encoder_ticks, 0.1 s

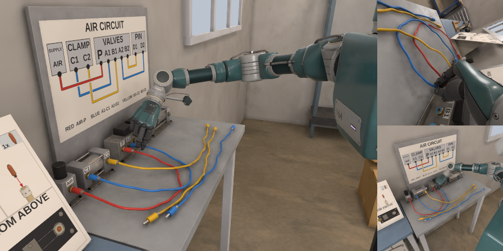R joints 69 55 -76 76 117 -57 -92, 613 -223 47, 35 7 -94, -5 100 6, 0, tips 14 39 125, 22 53 126, 6 56 124, -10 41 57, -22 42 51. Torso joints 719. Base. Camera 356 611 454, 12 -92 -37, -99 -12 0
2830,2669,1185,2916,3382,1395,1004,0,14,39,125,22,53,126,6,56,124,-10,41,57,-22,42,51,719,0,0,2048

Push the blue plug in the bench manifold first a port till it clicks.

2832,2664,1188,2905,3382,1396,998,0,18,66,114,20,36,120,5,46,120,-10,44,56,-21,42,51,719,0,0,2048
